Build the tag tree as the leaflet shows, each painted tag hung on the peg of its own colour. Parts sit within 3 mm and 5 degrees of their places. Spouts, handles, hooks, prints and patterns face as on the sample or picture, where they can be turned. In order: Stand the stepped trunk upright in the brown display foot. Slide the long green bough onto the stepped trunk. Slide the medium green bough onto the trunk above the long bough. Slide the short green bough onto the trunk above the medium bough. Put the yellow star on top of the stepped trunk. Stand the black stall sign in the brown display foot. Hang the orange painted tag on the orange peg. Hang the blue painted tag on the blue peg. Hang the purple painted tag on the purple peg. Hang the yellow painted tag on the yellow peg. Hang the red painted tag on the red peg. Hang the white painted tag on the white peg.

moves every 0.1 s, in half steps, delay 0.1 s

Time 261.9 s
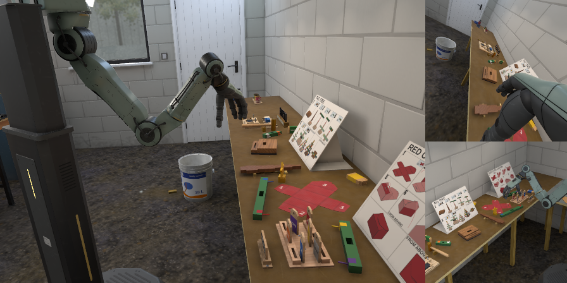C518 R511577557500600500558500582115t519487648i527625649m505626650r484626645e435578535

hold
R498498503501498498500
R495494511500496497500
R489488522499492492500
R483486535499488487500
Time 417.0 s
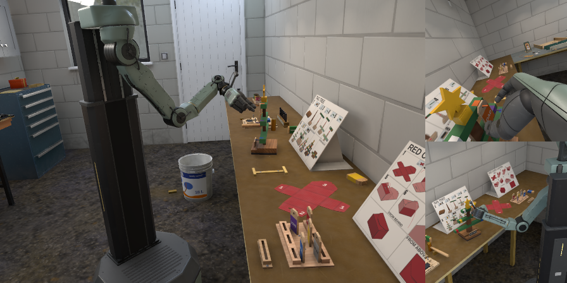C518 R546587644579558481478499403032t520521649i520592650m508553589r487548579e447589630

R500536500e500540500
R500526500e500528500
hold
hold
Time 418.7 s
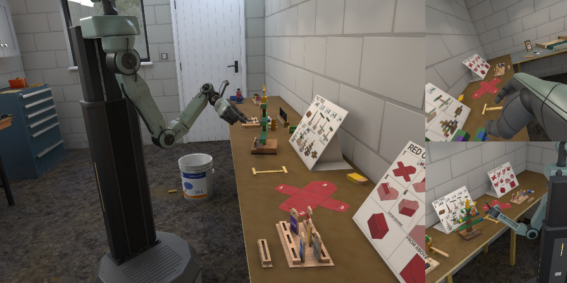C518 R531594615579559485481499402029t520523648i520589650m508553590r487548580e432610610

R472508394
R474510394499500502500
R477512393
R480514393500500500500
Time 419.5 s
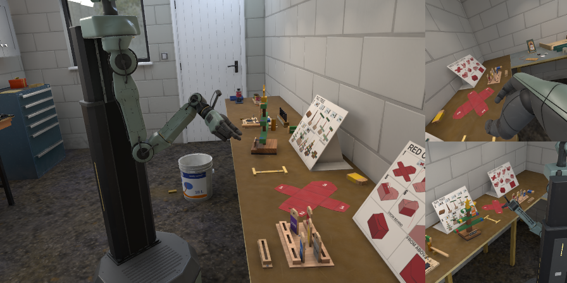C518 R521599568578561487484500401029t520523648i520589650m508553590r487548580e409617590

R491516398
R492518397500500500500
R495520396
R498520396499500502500
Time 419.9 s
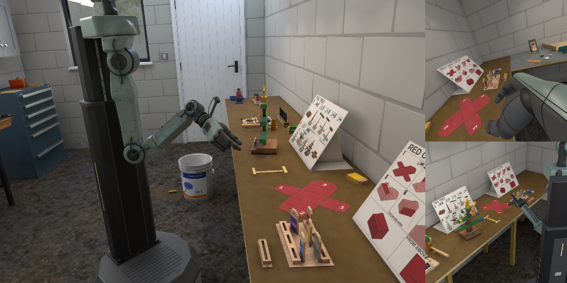C518 R519602545578561488486500401029t520523648i520589650m508553590r487548580e403617589

R500520395
R502520394
R503522392500500500500
R504522390
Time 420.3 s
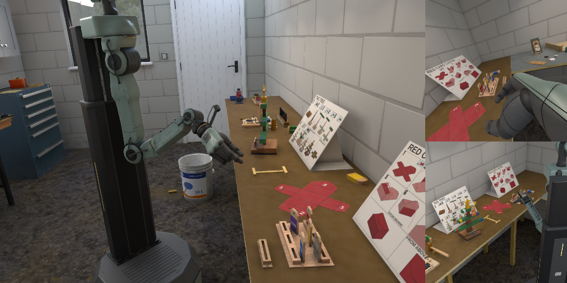C518 R518607522578562489486500401029t520523648i520589650m508553590r487548580e406617588

R507522390499500502500
R511522390
R514524390499500502500
R516524391
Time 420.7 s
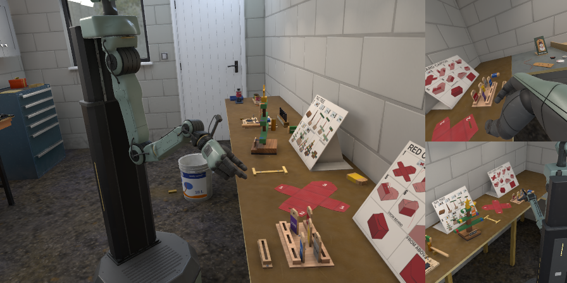C518 R520611499578562490488500401029t520523648i520589650m508553590r487548580e414616581

R517524392502500501500
R520524392
R524524392499500502500
R528526395
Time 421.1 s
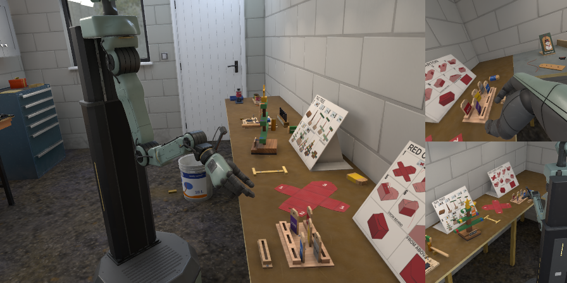C518 R523617475578563492489500401029t520523648i520589650m508553590r487548580e423613569

R532526395499500502500
R534524397
R536522403502500501500
R538522412500500503500
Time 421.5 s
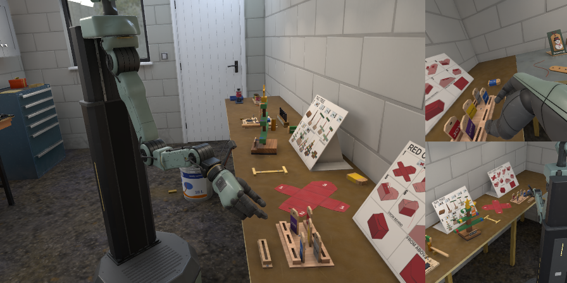C518 R530622452577563492490500400029t520523648i520589650m508553590r487548580e433606553

R538520422499500502500
R538518429499500502500
R534516441
R526510460502500501500
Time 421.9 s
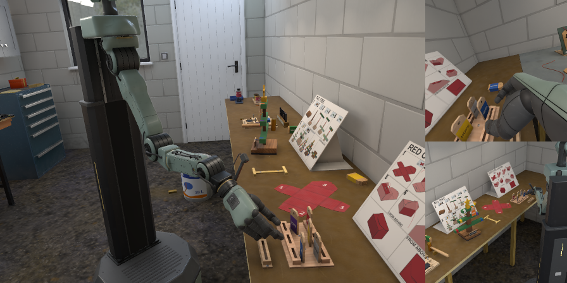C518 R538627435577564493491500400029t520523648i520589650m508553590r487548580e442595538

R517506480
R507502493
hold
hold
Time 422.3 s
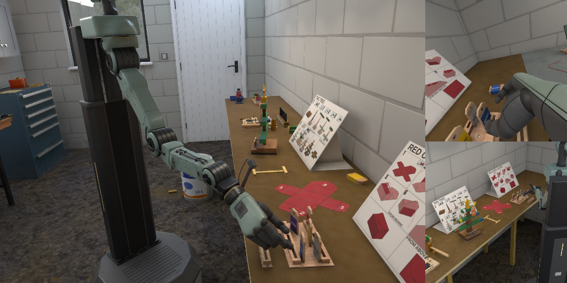C518 R541628429576564494492501400029t520523648i520589650m508553590r487548580e446589532

R511506498
R521514498
R531522497497500500500
R537530496
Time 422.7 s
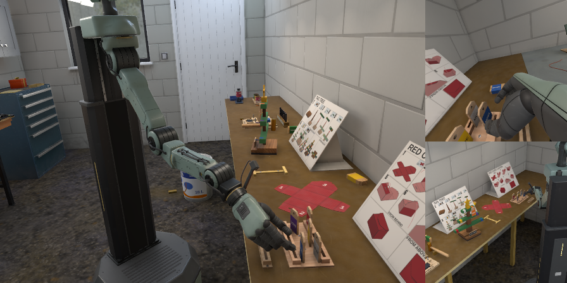C518 R543630429576564494492500400029t520523648i520589650m508553590r487548580e448587531

R534528497500502500500
R524520497
R513510499
hold
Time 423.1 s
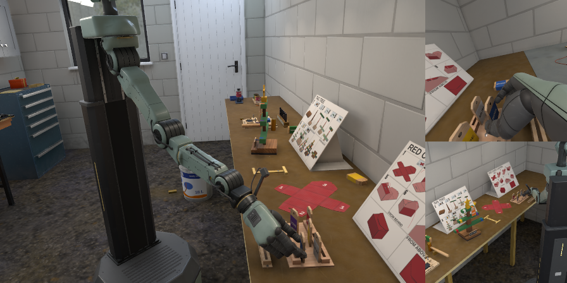C518 R550636428576564493491500400029t520523648i520589650m508553590r487548580e454578527

hold
Rt500501500i500499500
Rt500504500i500496500
Rt500505500i500495500
R500500500i500495500
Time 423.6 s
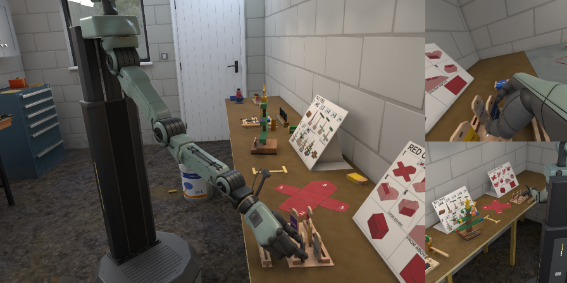C518 R551636428576564493491500400027t520524648i520588650m508553590r487548580e455578526

Rt500504500i500495500
Rt500501500i500498500
Rt500505499i500493499m500500498r500500498
Rt500510498i501489497m500500496r500500496
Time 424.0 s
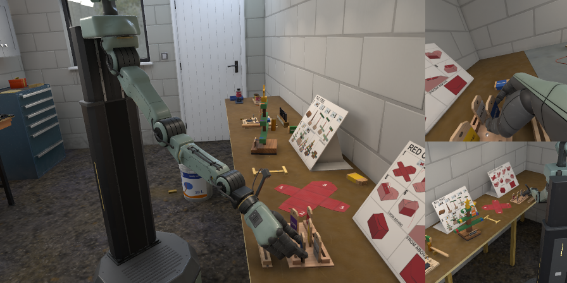C518 R551636428576564493491500400022t520527649i520585650m508553590r487548580e455577526

Rt501512498i502487497
R500496500t501513497i502487497m500500496r500500496
R500490500t501514497m500500496r500500497
R500482500m500500496r500500497
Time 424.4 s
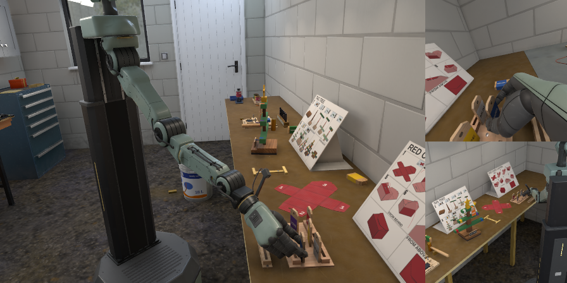C518 R551636428576564493491500400021t520528649i520583650m508553585r487548576e455578526

R499476502m500500496r500501497
R500476503
R500482503t501513498m500500496r500501497
hold
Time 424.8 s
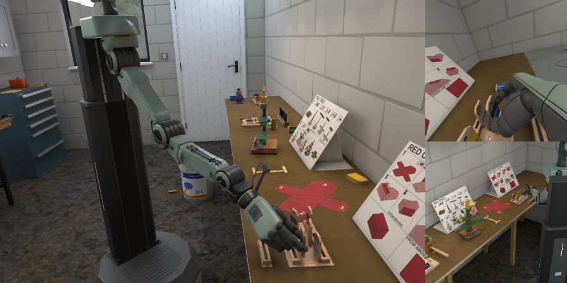C518 R551631428576564493491500400021t520528648i520583650m508553580r487549572e454580528

Rm500500497r500501497
Rt501513497m500501498
R500498500
Rm500501499r500502499
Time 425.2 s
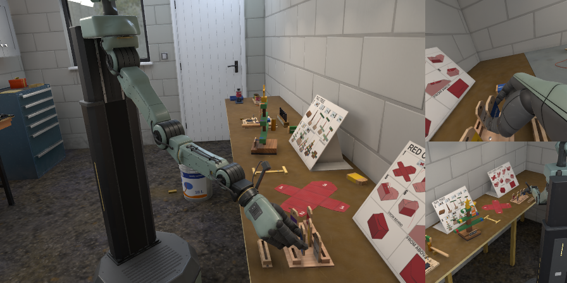C518 R551630428576564493491500400021t520528649i520583650m508553577r487550569e453581528

hold
R499492502
R500482507
R500466517
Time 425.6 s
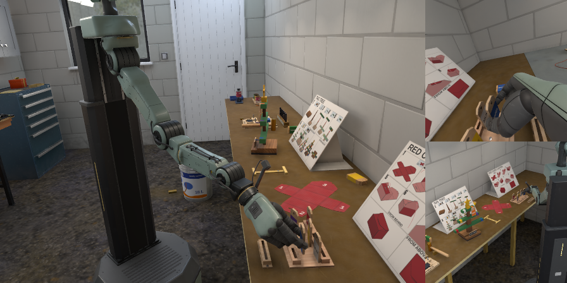C518 R551629429576564493491500400021t520528648i520583650m508554576r487552568e453581529

R496452529
R494446543
R494448557
R494452567
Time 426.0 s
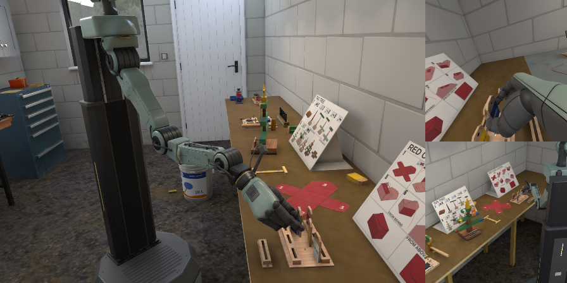C518 R550619436576564492490500400021t520528648i520583650m508554576r487552568e450588535

R492456577
R491460589502500501500
R490468598502502501500
R490476605
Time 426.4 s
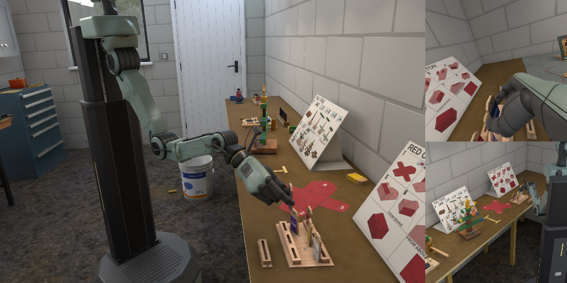C518 R547609454576565492489500401021t520528648i520583650m508554576r487552568e446597546

R488484607500500503500
R488490607500500503500
R491494606502500501500
R490500608502502501500
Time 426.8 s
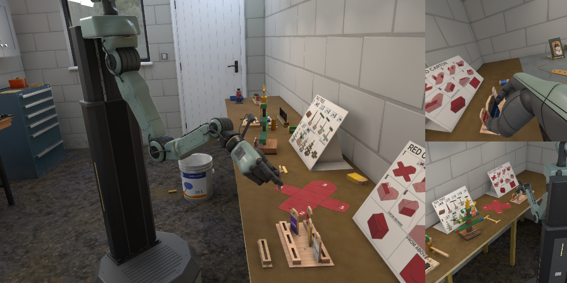C518 R544606477575566490488499401021t520528648i520583650m508554576r487552568e441605559

R490502608
R490504608502500501500
R490508608502500501500
R490510608502500501500
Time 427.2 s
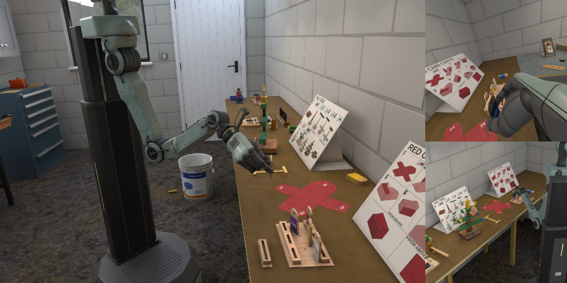C518 R541606500574566489486500401021t520528648i520583650m508554576r487552568e434611572

R493512607502500501500
R493514607502500501500
R493516607502500501500
R493518607502500501500
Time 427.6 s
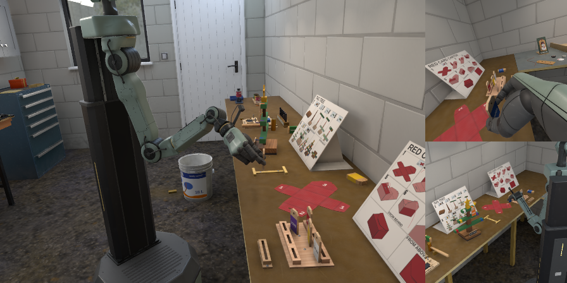C518 R539608524574567489485500401021t520528648i520583650m508554576r487552568e427614581

R493518607500502503500
R493520607
R496520607502500501500
R496520607502500501500
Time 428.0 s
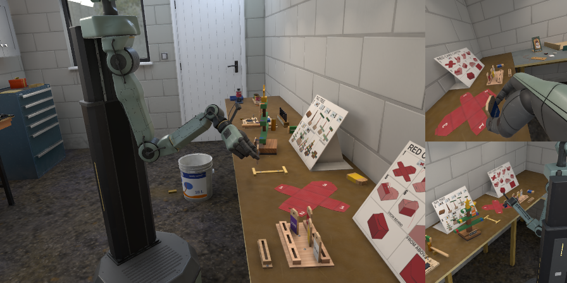C518 R537612547573567487483500401021t520528648i520583650m508554576r487552568e421615587

R496522607
R497524608503500502500
R498526606502500504500
R498524606500500503500
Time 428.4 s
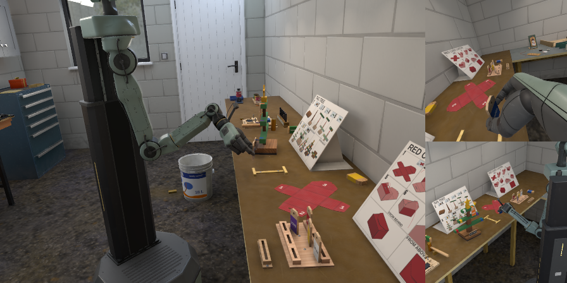C518 R535616570572568487481501402021t520528648i520583650m508554576r487552568e419616591

R500524608502500501500
R502524609503502502500
R504524608
R507526608500500503500
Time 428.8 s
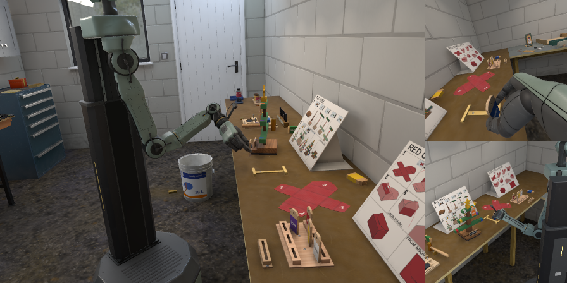C518 R534621593571569486479501402021t520528648i520583650m508554576r487552568e423615597

R508526606500500503500
R511522603502502504500
R513518590
R517514570
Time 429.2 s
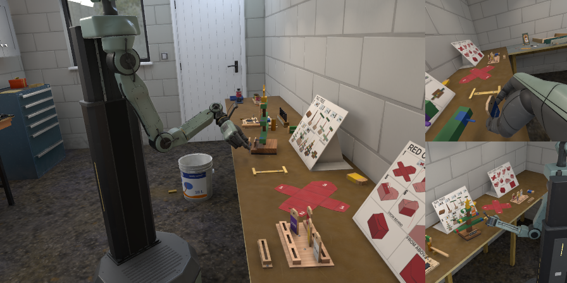C518 R536626615570570484477501403021t520528648i520583650m508554576r487552568e430612606

R520510538
R521506512502500501500
R513502499
hold
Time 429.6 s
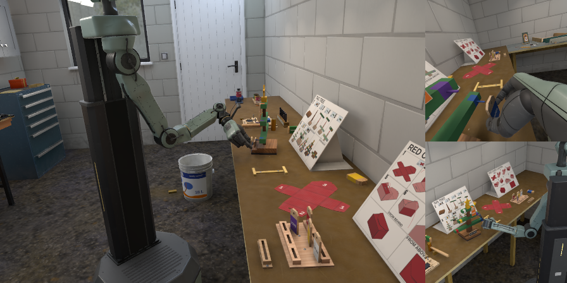C518 R540628622570570484477501403021t520528648i520583650m508554576r487552568e436609612

hold
hold
R507500497
R513500495
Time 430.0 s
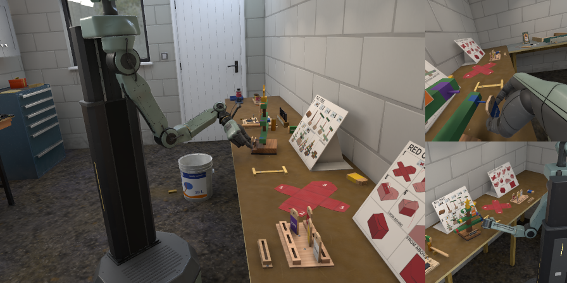C518 R540628622570570485477501403021t520528648i520583650m508554576r487552568e436609612

R515502496500500497500
R515502496
R515502496500500497500
R517502497498500496500
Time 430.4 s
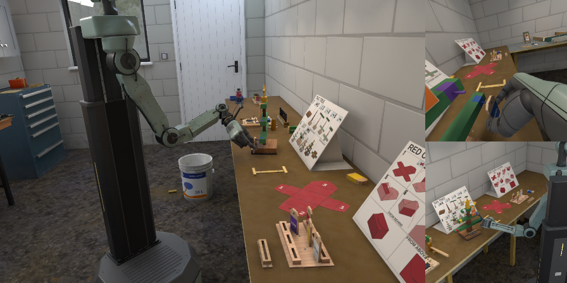C518 R544628621570569484477501403021t520528648i520583650m508554576r487552568e438608612

R517502497498500496500
R517502497500500497500
R515500496
R512502496500500497500
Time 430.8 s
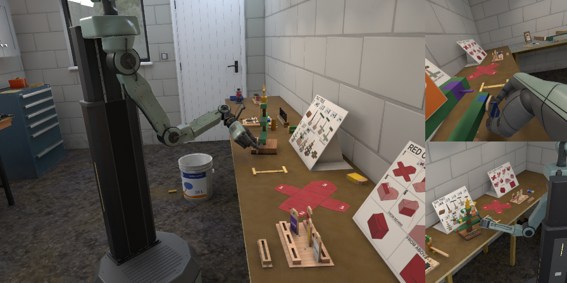C518 R548629620572567484477501403021t520528648i520583650m508554576r487552568e440607613

R507502497
hold
hold
hold
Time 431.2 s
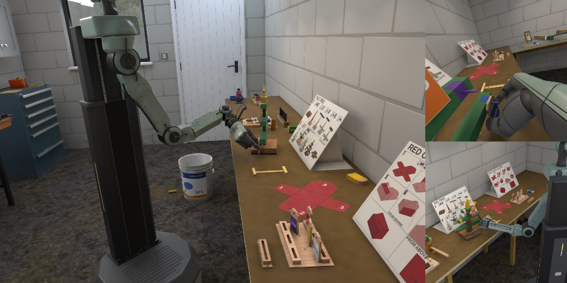C518 R549629620573567483477501403021t520528648i520583650m508554576r487552568e441607613

hold
Rt502510498i501491498
Rt500503500i500497500
Rt500499500i500501500
hold
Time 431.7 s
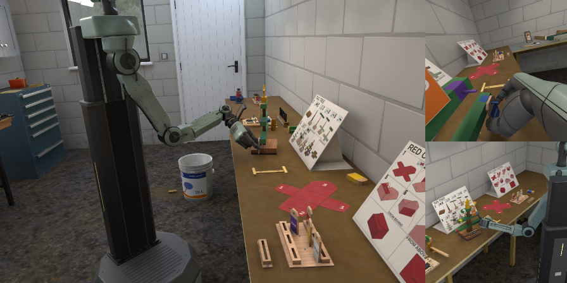C518 R549629620573567484477501403022t520528649i520584650m508554576r487552568e440607613

Rt500499500
Ri500501500
Rt500497500i500503500
Rt500494500i500507500m500499504r500498503
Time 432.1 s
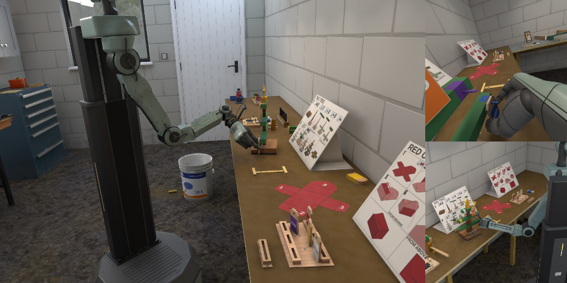C518 R549629620573567484477501403025t520526649i520585650m508554576r487552568e440607613

Rt500495500i500505500m500500507r500499506
Rm500500507r500499506
R497500500m500500507r500499507
R492494501m500499506r500498505
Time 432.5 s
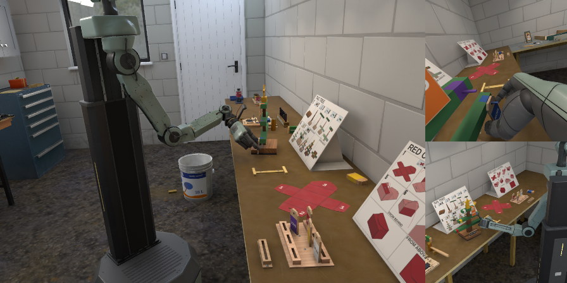C518 R549629620573567484477501403032t519521649i520591650m508554582r487551573e440607613

R483484503t500503500i500499500m500499506r500498505
R472470505t500504500i500498500m500499503
R460458501502498501500t500508499i500493499m500500499r500500499
R459448478502492501500t500501500i500499500m500500501r500500501
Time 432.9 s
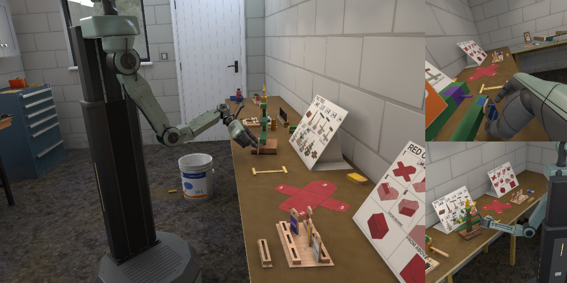C518 R545626621573567484478501403029t520523649i520590650m508552589r487548579e438608613

R464446447500488500500m500500501
R470458420500488500500
R479474402503490500500
R486488395501492498500t500499500
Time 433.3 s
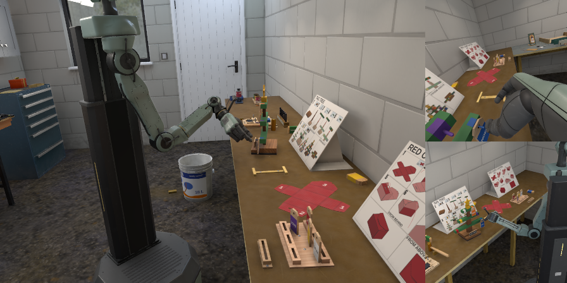C518 R537615611573567490485502401027t519524649i520589650m508552589r487548580e430612605

R490496395500494497500
R493502395500496497500
R494506393501496498500
R496510394501496498500
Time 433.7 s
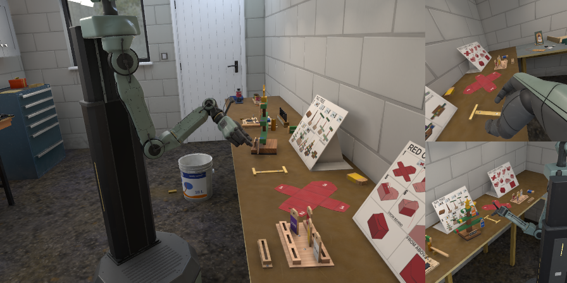C518 R535613588574567496491503400028t519524649i520589650m508552589r487548580e420615595

R499512394498496499500
R499514394498496499500
R500514395500498497500
R500516395500498497500
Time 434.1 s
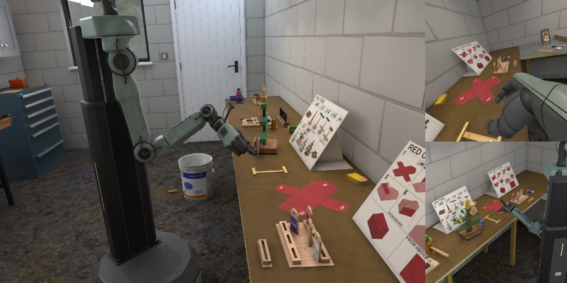C518 R535616565575567499495504400028t519524649i520589650m508552589r487548580e413616589

R500518395500496497500
R502518394500496497500
R502518394500498497500
R503518395500498497500
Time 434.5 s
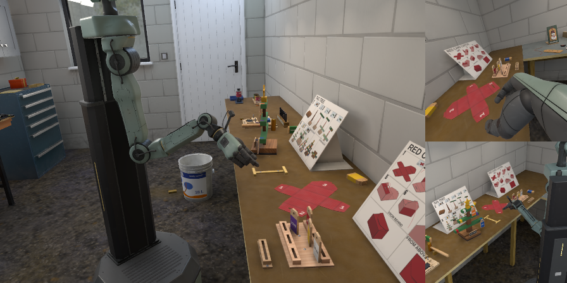C518 R535619543576565502499505400028t519524649i520589650m508552589r487548580e411616587

R504518393500496497500
R504518393500496497500
R504518393500496497500
R504516393501496496500
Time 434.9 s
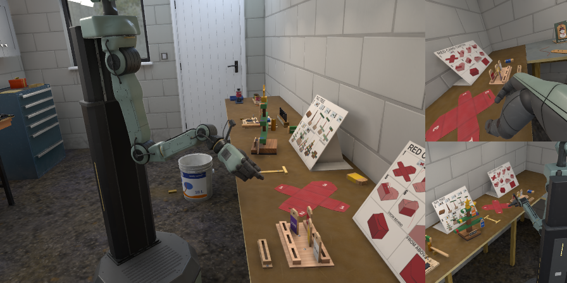C518 R536623520577564506503505400028t519524649i520589650m508552589r487548580e415616583

R506516394499494494500
R506518394499492494500
R507518393499492494500
R507516393499492494500
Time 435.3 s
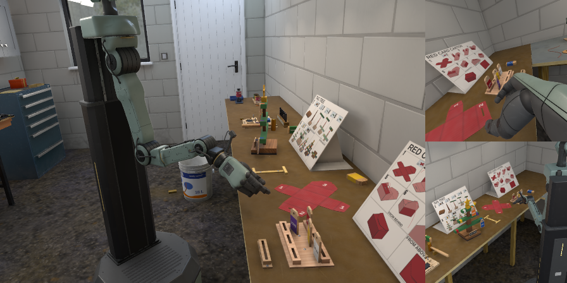C518 R537626497579561510509505401028t519524649i520589650m508552589r487548580e422614574

R510514392499490494500
R512512393499486494500
R512510396497486493500
R511508408497490493500
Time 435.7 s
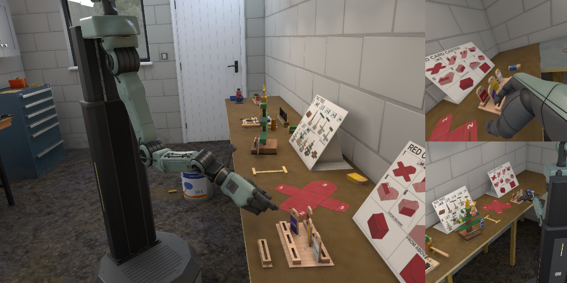C518 R540629474580557517519503402028t519524649i520589650m508552589r487548580e430609558

R512506423497492493500
R512502448498492496500
R510502468500494497500
R506502485
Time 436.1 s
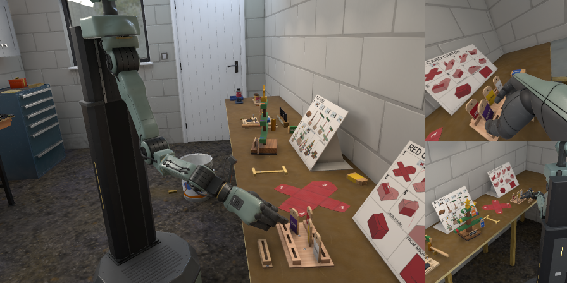C518 R542630458581553523527501404028t519524649i520589650m508552589r487548580e436601544

hold
hold
hold
R509506504
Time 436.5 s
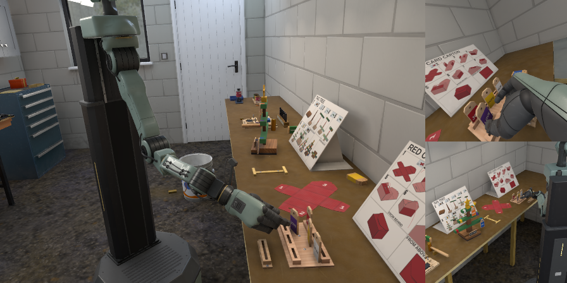C518 R543630456581553524528501404028t519524649i520589650m508552589r487548580e437599541

R520512507497502500500
R535520510
R544526511
R536522508
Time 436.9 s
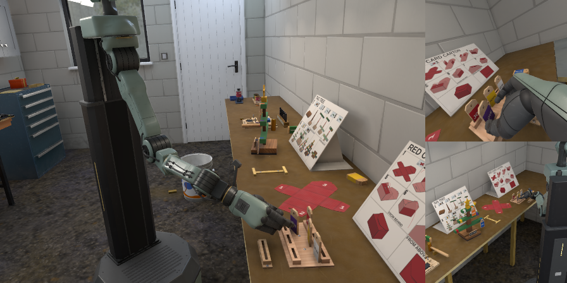C518 R547632457581553523527499404028t519524649i520589650m508552589r487548580e439598541

R523516506
R509508504
hold
hold
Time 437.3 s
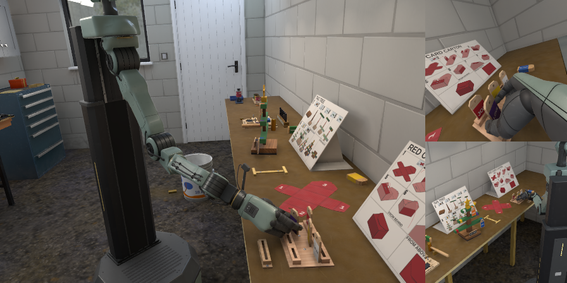C518 R553636459582553523527499404028t519524649i520589650m508552589r487548580e442596541

Rt500502500i499499500
Rt500505500i500495500
Rt500505500
Rt500505500i500495500
Rt500499500i500499500
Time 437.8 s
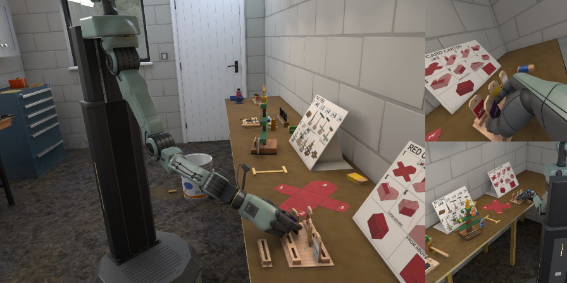C518 R553636459581553523527499404023t519527649i520586650m508552589r487548580e442596541

Rt500504499i500495499m500500499r500500499
Rt501509498i501490498m500500496r500500496
Rt501513497i501488497
R500498500m500500496r500500496
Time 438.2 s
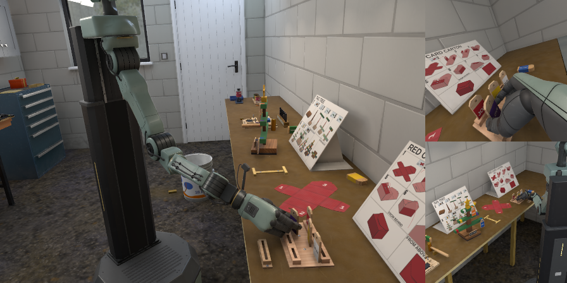C518 R553636459582553523527499404021t519528648i520584650m508552588r487548579e442596541

R501492498t501512498i502488498m500500496r500500497
R500486500m500500496r500500497
R498476499m500500496r500500497
R496472499m500500496r500501497
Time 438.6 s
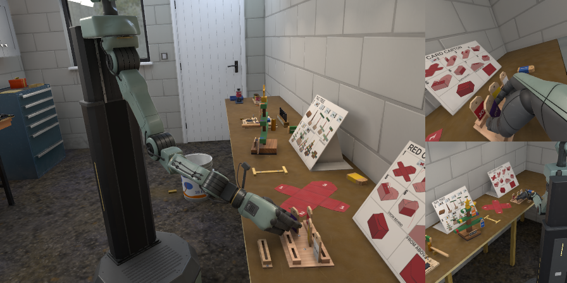C518 R553634459582553523527499404020t520529648i520584650m508552583r487548574e442596541

R483470496
R472476495m500500496r500501497
R473484493
R482490495m500501498r500501497
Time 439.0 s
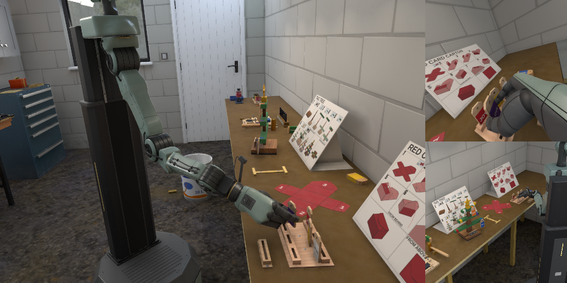C518 R550629458581553522527499404020t520529649i520584650m508552578r487549571e440598542

R494494498
hold
Rm500501499r500501499
hold
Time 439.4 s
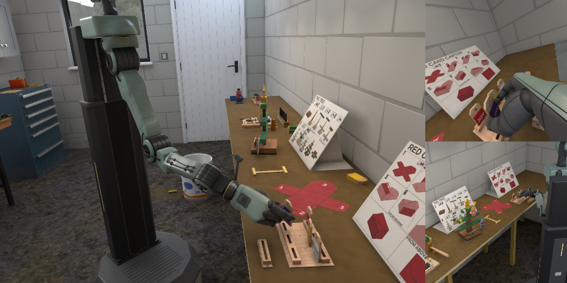C518 R547627457581553523527499404021t520529649i520584650m508553576r487550568e439599542

hold
R499496509500502500500
R498490520500504500500
R498484540500504500500
R497476559500506500500
